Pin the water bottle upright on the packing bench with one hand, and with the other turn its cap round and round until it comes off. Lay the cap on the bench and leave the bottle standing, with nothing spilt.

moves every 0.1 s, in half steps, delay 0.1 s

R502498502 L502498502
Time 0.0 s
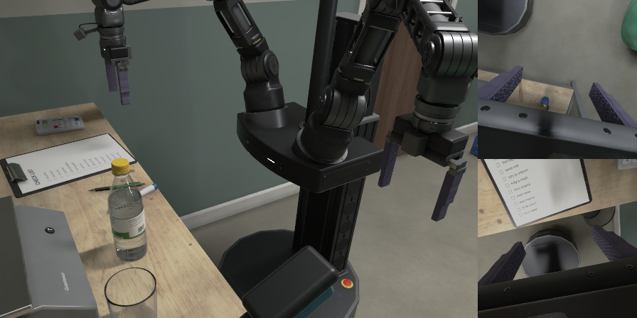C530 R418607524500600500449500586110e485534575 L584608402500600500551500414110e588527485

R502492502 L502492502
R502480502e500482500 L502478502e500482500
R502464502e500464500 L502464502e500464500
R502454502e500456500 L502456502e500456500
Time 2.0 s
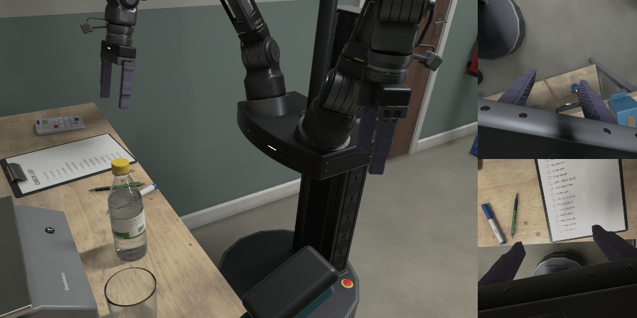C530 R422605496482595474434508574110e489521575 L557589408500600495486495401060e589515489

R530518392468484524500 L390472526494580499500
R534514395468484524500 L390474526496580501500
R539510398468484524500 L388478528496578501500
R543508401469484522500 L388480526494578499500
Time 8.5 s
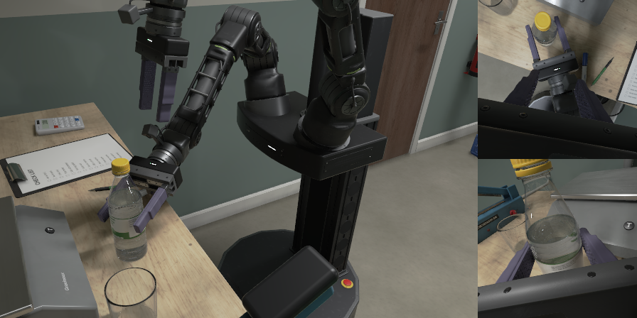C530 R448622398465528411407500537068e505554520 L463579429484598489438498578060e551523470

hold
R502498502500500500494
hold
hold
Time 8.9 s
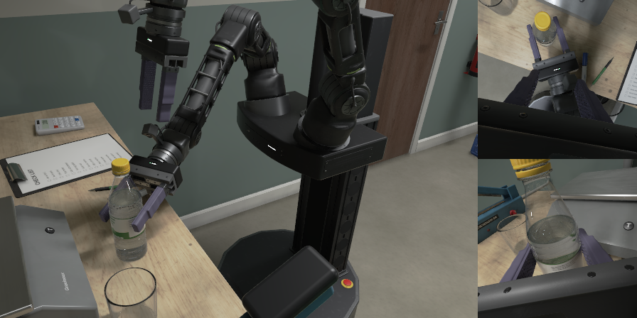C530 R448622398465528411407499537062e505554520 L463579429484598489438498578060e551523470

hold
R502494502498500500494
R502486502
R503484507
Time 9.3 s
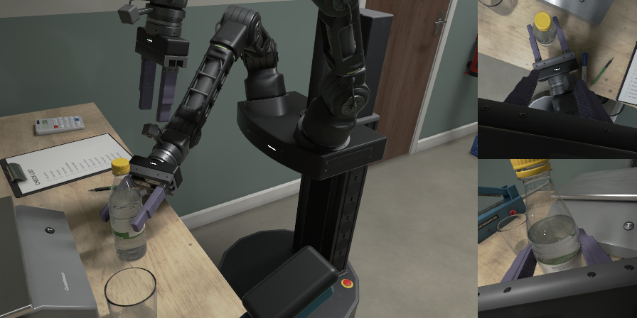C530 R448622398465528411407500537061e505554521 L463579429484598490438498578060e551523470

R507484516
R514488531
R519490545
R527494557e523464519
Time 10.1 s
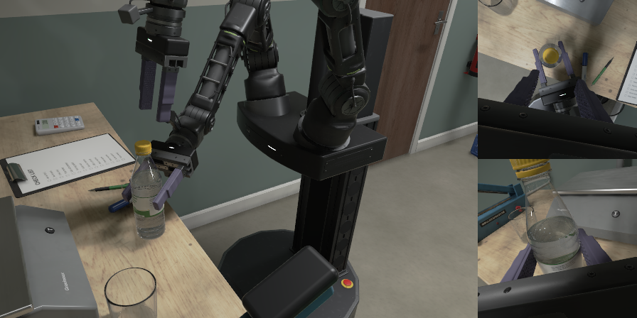C530 R457620416465528411407500537062e512540529 L463579429484598490438498578060e551523470

R515504528
R507508514
R503510507
R501506504
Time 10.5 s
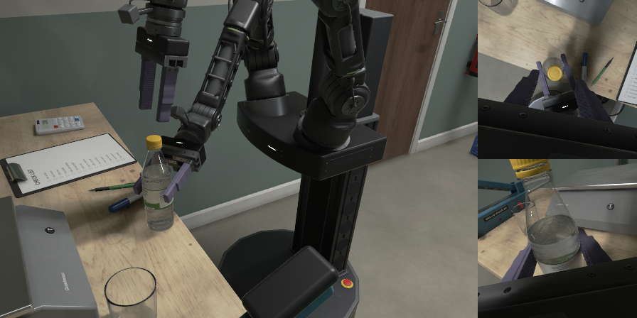C530 R459622421465528411407500537062e513539529 L463579429484598490438498578060e551523470

hold
hold
L500508500500500498486
L501520496501500496500
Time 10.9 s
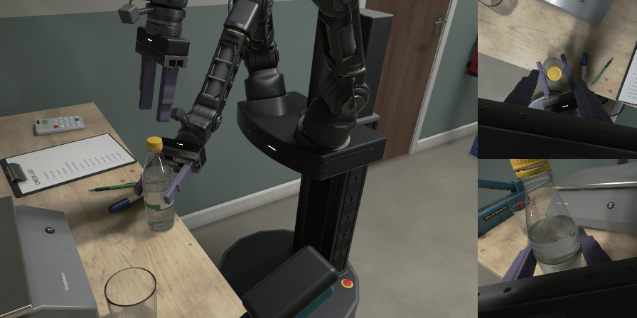C530 R459622421465527411407500537062e513539529 L463580429484598490438498578060e550524469

L501536496504500493500
L500548498506500491500
L500548500506500491500
L502542502506500493500
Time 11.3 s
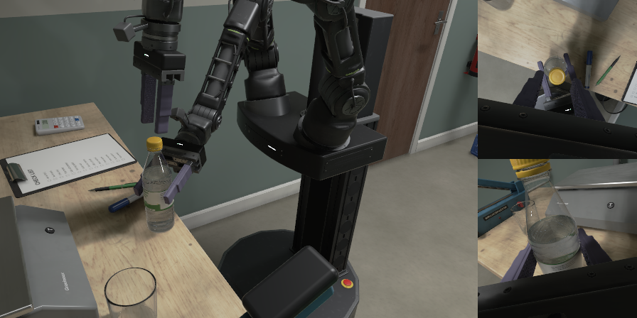C530 R459622421465527411407500537062e513539529 L462589427490599493438499578046e546526467

L501530504
L501516504500500498500
L502504502500500498500
L500500502
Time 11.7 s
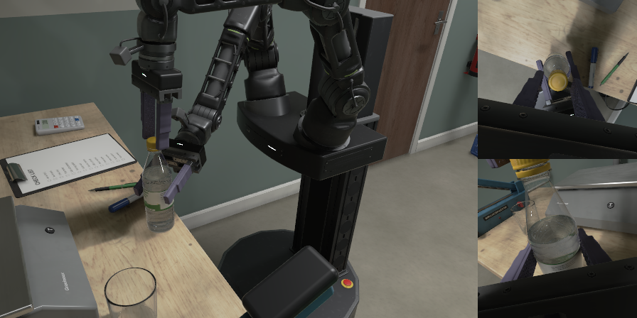C530 R459622421465527411407500537062e513539529 L463594428493600495438499578046e544528466

hold
L501498504500500500460
L501498504500500500460
L502498502500500500460
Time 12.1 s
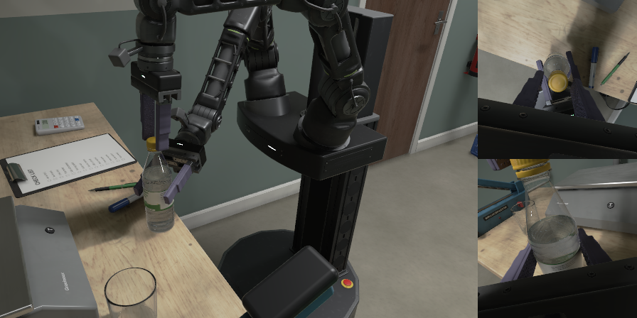C530 R459622421465527411407500537062e513539529 L462595427493600495437499578046e544528466

hold
L500498502498500500460
R499502504500500500500 L502498502
L502498502500496500500
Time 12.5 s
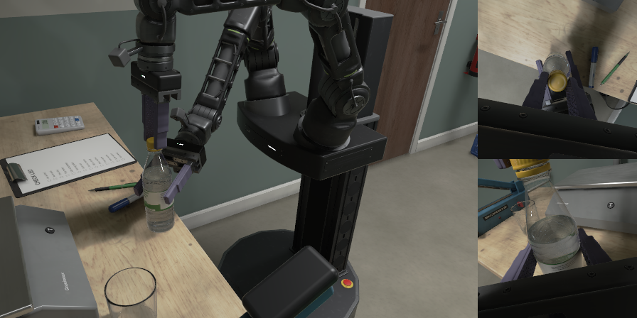C530 R459622421465527411407500537062e513539529 L462595428493600495438500578030e544528466

L502498502502474502500
L502498502504448503500
L502498502505422503500
L500498502507404506500
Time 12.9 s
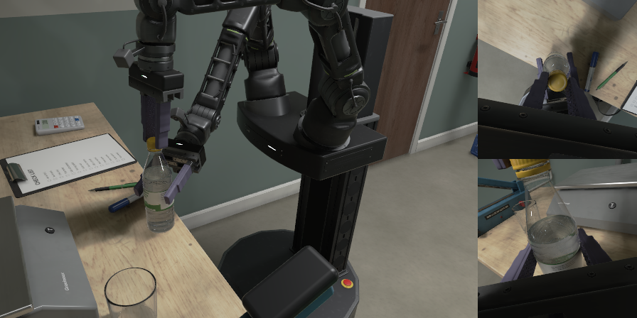C530 R460622421466528410406499535062e512539529 L463595427494600495419498559030e543528467

L499498504507398507500
L499498504508398510500e495494513
L497498504508398510500
L497498504508398512500
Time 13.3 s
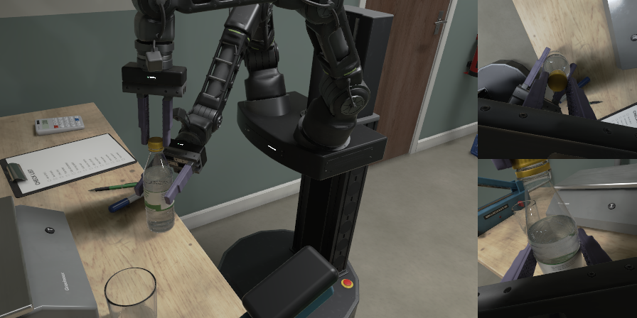C530 R460622421465527410407498536062e513539529 L463594427495600495401495486030e541527470

L498498502506398511500
L500498502506398511500
R497504504 L498498500504398509500
L500498500504398509500
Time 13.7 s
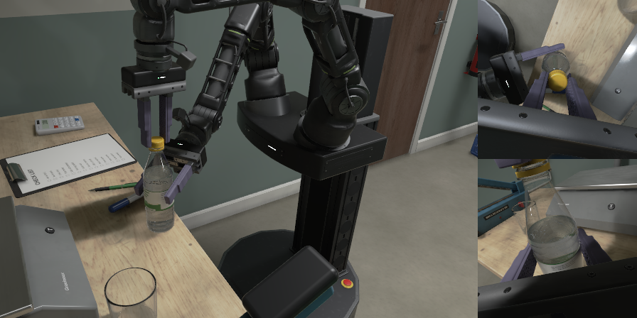C530 R460622421465526410407498536062e513540529 L463594428494600496440494421031e540527472

L500498500502398509500
L502498502503400507500
L502498502505400505500
L502498502507398506500e490496518
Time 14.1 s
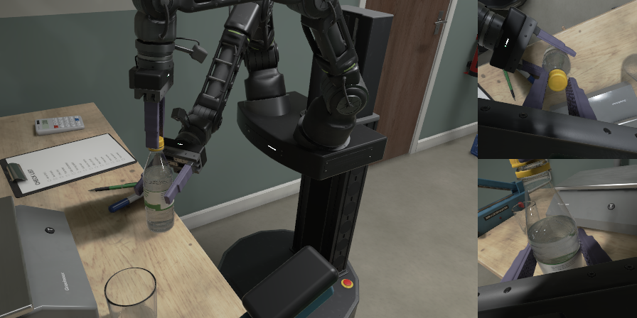C530 R460622421465526410407499536062e513539529 L462594427493600495512496401030e539526475

L501498504507398506500
L501498506507400506500
L501498506509400508500
L501498506510400510500
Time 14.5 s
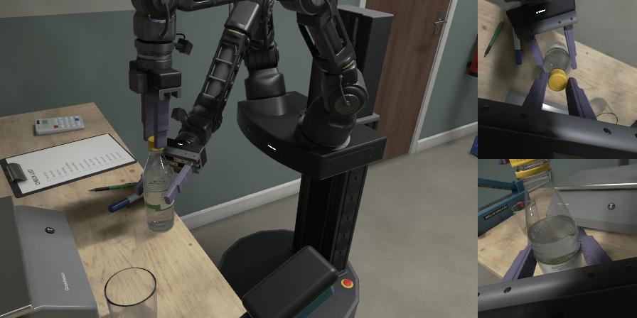C530 R460622421464527410407498536062e513539529 L463594427495600493578500438031e537526479

L498498508510398510500
L498498508510398510500
L497498505510398512500
L497498505508400512500
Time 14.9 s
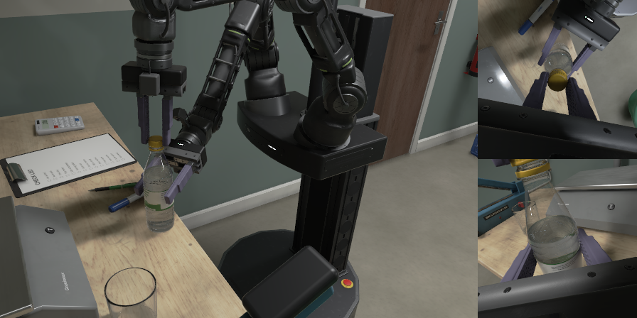C530 R460622421464526410407498536062e513539528 L463594427496600495599505511031e534526481

L497498504506400511500e492500521
L497498504504398511500
L497498504504398511500
L500498502505400507500
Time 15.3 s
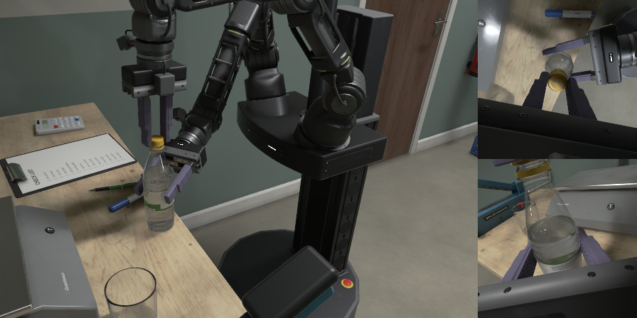C530 R459622421465527410407500537062e512539529 L462594427493600495563508577030e532527486

L502498502507400506500
L502498502507404506500
L501494504505428503500e498500500
L502490502502456500500e509496486
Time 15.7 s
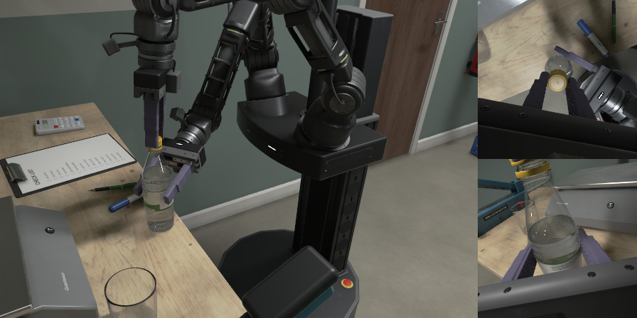C530 R459622421465527411407500537062e512539529 L462594428493600495495504600030e530527488

L502492502500478500500
L502496502
hold
hold
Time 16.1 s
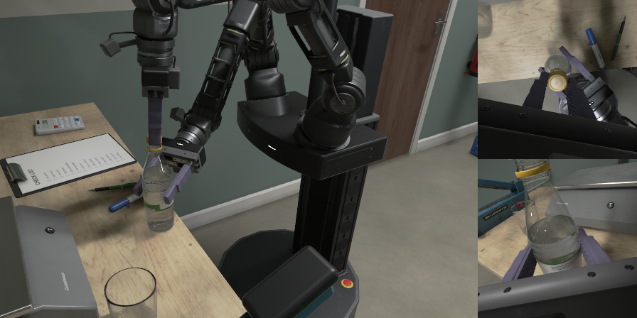C530 R459622421465527411407500537062e512539529 L462593428493600495481504598030e531527487

L504490501499500504500
R502504502500500500539 L505480497499500506500
L511470484497500505500
L521470466495500505500
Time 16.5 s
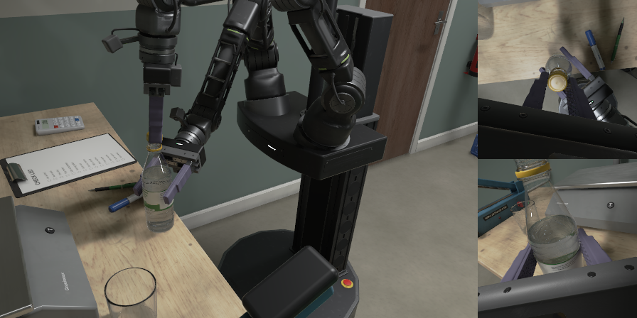C530 R459622421465527411407500537062e512539529 L463590427491599494481504598030e534525486

L534486442
L544510423498500500500
L545544421501500496500
R501498504 L539572430504500493500
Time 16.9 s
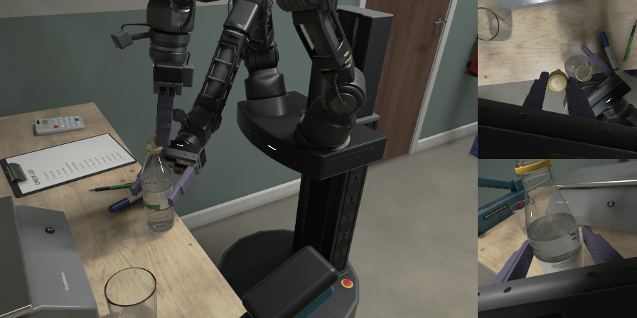C530 R459623421465528411407500537088e512540529 L471590412490599492480506598030e535527479

R502496511 L532592445504500491500
R506492520 L525602458504500493500
R514486533 L517608475506500493500
R519484545 L511612484506500493500
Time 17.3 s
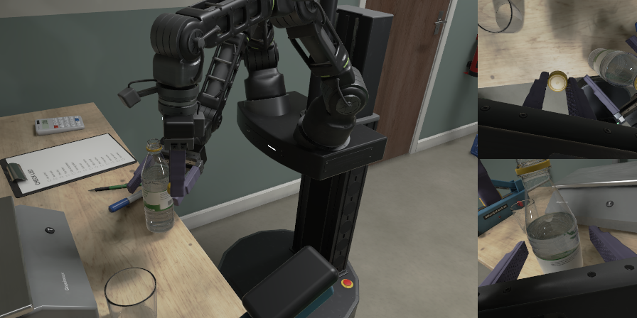C530 R460622424465528411407500537101e513537531 L477611400496600497481503598030e528535470

R523478556 L506608493505500497500
R523476566 L502598498502500498500
R527474569e518462542 L502582500
R527476569 L502564502
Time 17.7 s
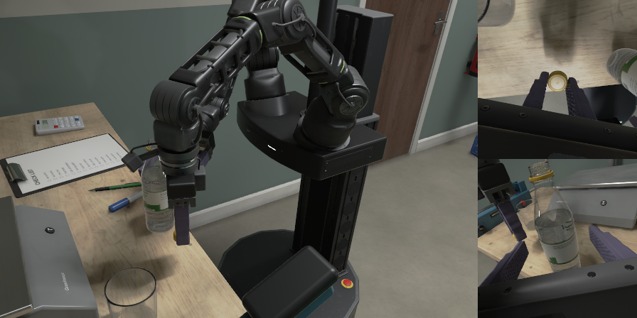C530 R465618436465528411407500537101e516528540 L478635399500600501481499598030e523543466

R524478560 L502540502
R518482551 L499524504
R515486536 L500516502
R507492524 L502514502
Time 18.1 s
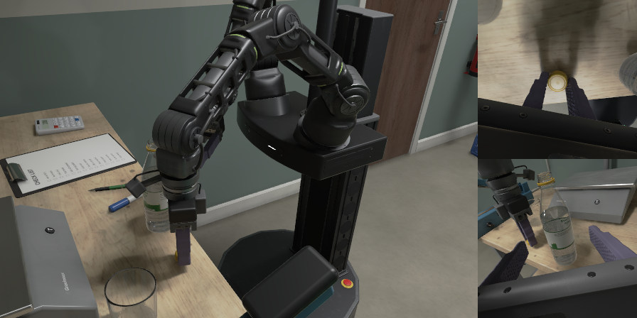C530 R470613448465528411407500537101e517523548 L478643399500600500481500598030e522546465

R503496513 L502512502
L502508502
L502504502
hold
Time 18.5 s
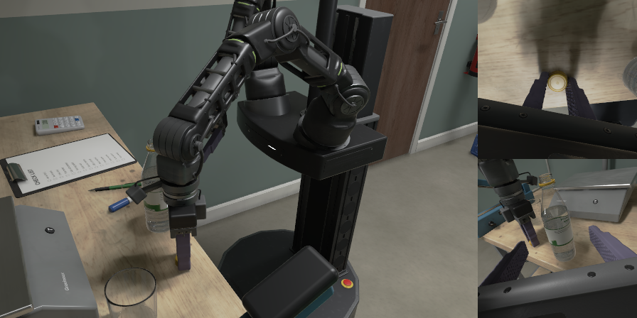C530 R471613450465528411407500537101e517522549 L478646399499600500481500598030e521546465

hold
L500498502
hold
hold
hold
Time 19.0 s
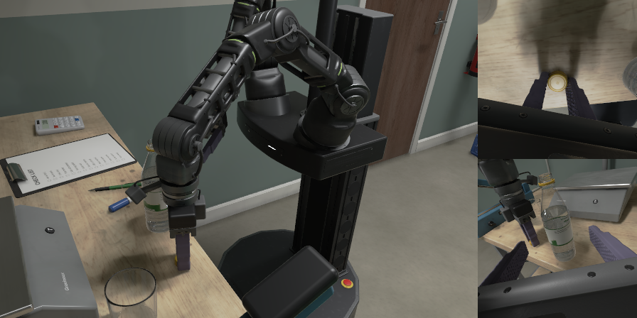C530 R471613450465528411407500537101e517522549 L478646398499600500481500598030e521546465

L502498502500500500522
hold
hold
L502498502
hold
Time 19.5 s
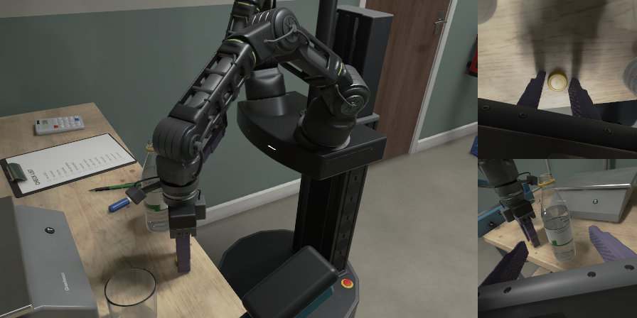C530 R471613450465528411407500537101e517522549 L478646398500600500481500598048e521546465

hold
hold
L502490502
L502480502
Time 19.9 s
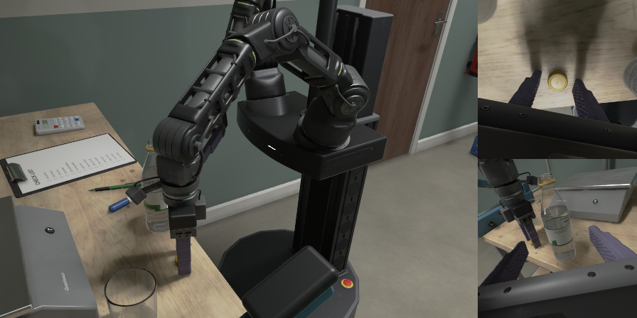C530 R471613450465528411407500537101e517522549 L478645398500600500481500598052e521546465

L502456498
L506430493
L509416488
L512414482
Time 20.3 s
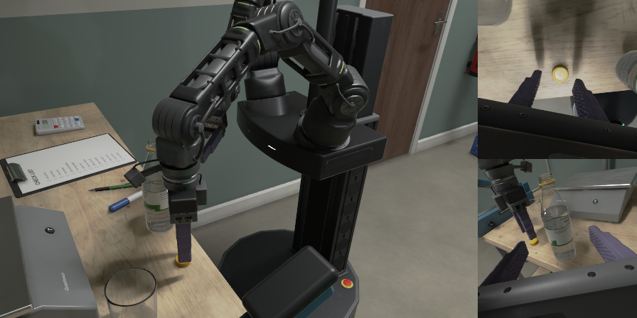C530 R471613450465528411407500537101e517522549 L479632397499600500481500598052e525542465

L512432480
L511456486
L505478495
L502490500
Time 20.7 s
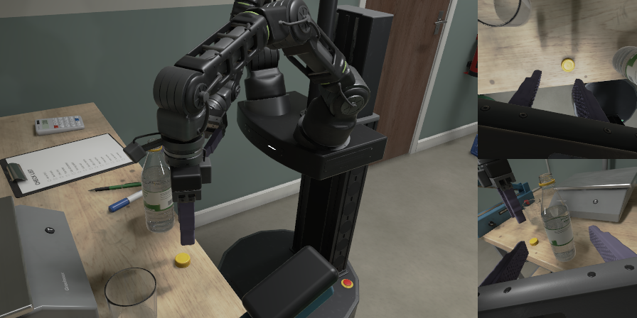C530 R471613450465528411407500537101e517522549 L481621393499600500481500598052e527541464

hold
hold
hold
hold
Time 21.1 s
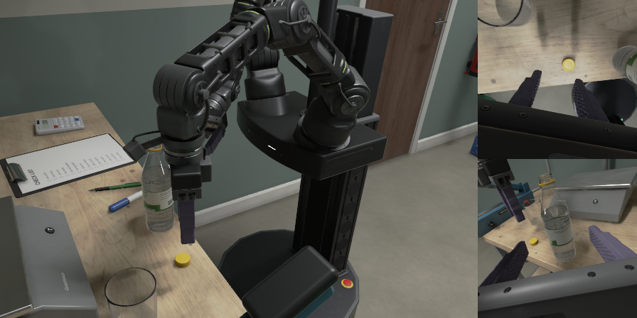C530 R471613450465528411407500537101e517522549 L481621393500600500481500598052e527541464

hold
hold
hold
hold
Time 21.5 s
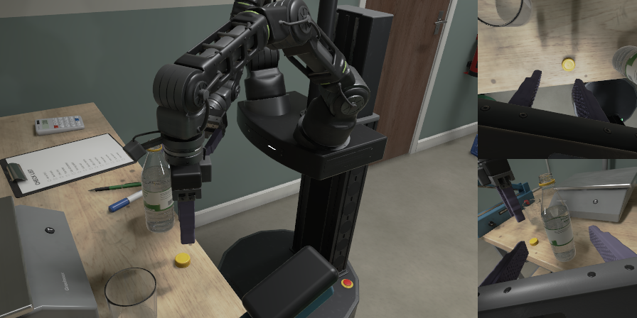C530 R471613450465528411407500537101e517522549 L481621393500600500481500598052e527541464

done
